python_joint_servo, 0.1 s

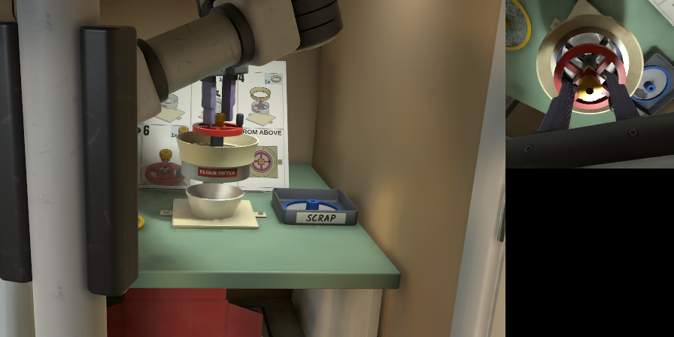R joints 52 112 -88 86 -69 94 146, 786 -67 1046, 0 -2 -100, 93 -36 1, 41. Torso joints 619. Base. Camera -232 -350 1221, 95 20 -25, 22 -97 6
arm.servo_j([0.910, 1.948, -1.531, 1.502, -1.210, 1.641, 2.552])
arm.gripper.move(0.041)
torso.move(0.619)
base.move(0.000, 0.000, 0.000)

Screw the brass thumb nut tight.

arm.servo_j([0.909, 1.957, -1.524, 1.494, -1.202, 1.650, 2.551])
